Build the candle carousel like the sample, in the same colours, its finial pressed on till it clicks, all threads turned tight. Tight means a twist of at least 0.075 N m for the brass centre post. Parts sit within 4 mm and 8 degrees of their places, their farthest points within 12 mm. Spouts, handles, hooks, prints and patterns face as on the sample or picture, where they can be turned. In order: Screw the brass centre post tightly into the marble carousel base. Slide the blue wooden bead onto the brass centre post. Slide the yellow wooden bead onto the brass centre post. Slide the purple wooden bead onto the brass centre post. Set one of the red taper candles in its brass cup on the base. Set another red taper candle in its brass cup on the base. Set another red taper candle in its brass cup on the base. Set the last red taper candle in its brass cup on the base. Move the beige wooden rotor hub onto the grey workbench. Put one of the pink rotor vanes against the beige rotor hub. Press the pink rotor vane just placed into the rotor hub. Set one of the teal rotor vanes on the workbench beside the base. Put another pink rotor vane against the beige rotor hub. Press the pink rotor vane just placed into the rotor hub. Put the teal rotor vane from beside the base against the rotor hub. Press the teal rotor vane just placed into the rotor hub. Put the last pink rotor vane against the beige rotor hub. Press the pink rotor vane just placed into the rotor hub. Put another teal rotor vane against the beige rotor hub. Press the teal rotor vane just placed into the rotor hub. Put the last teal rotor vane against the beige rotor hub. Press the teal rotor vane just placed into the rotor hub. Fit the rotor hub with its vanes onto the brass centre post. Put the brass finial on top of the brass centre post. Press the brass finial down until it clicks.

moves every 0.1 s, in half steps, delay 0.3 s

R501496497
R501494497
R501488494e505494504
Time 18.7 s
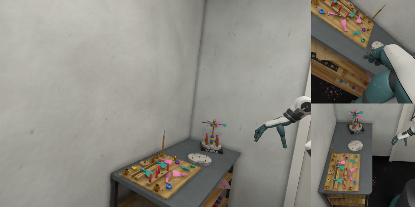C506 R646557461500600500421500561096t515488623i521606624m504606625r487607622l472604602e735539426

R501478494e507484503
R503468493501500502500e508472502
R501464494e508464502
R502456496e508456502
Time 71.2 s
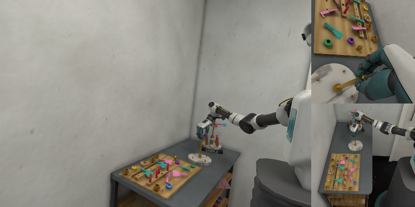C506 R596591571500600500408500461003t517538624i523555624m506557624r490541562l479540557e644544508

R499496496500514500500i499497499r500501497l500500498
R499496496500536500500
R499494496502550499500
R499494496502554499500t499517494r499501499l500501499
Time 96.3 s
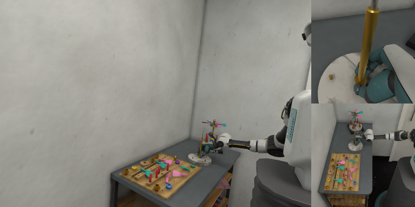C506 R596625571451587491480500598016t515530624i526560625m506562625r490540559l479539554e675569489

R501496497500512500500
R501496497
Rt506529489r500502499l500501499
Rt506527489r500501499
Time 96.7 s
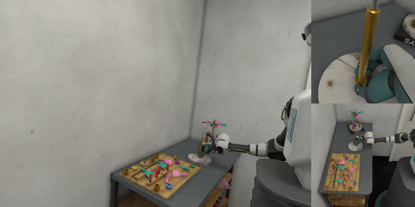C506 R596624571450587500500500600016t514531624i526560625m506563625r490541557l479541552e674573485

Rt503514496i497492497m500493497
Rt499500500i500501500m500501500r500499500l500499501
Rt500498500i500502500m500502500
Rt500496500i500504500m500504500
Rt500493500i500509500m500507500r500499502l501499502
Rt501494500i498509499m500507500r500499506l501498503
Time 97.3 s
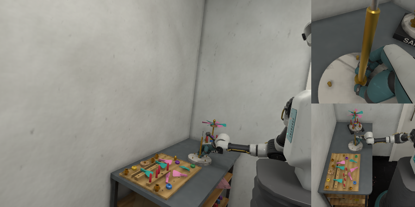C506 R596624571450587501501500600018t514530624i526562626m506564625r490542556l478542551e674574485

Rt501497500i498505500m500503500l501499505
hold
R499494498i499499500r500500502l500500503
Rr500500502
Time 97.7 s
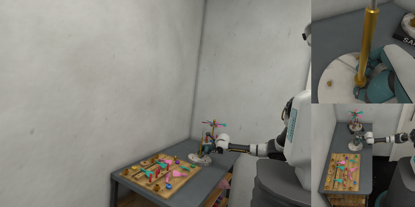C506 R596624571450587501501500600032t514524624i526570626m506570625r490541558l478540553e674573485

R499494498500490500500r500500502l500500502
R500492500500476500500r500500502
R501492502500464500500r500500502
R501494502500462500500l501500501
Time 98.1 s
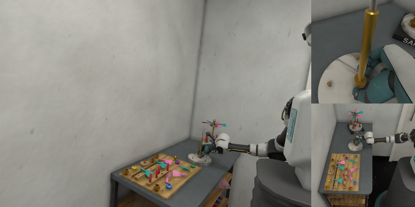C506 R596624571450587501501500600033t514523624i524571625m506571625r490540563l478539558e674573485

R498496501500462500500
R497496502500462500500r500500501
R498496501500462500500
R497496499500462500500m500499500
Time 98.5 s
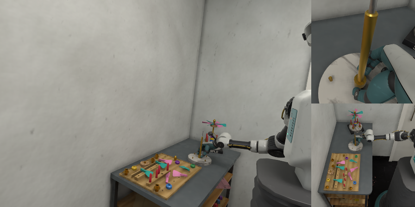C506 R596624571451587490479500598033t514523624i524571625m506571625r490540565l478539559e676569489

R498496501500462500500t501504500i500496500m500495500
R497496499500460500500
R496496498500470500500i500496500m500495500
R497498495t500503500i500496500m500495500
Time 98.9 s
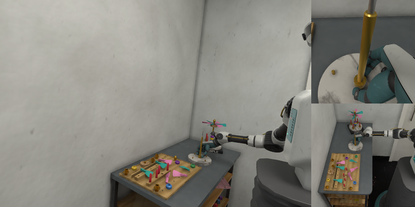C506 R596624571456587477454500589033t514523624i524571625m506570625r490540566l479539560e672564495

R498500494t500498500i500496500m500495500
R501500494502502499500i500496500m500495500
R502500496502508499500i500495500m500500499
R501500494500514500500m500501499
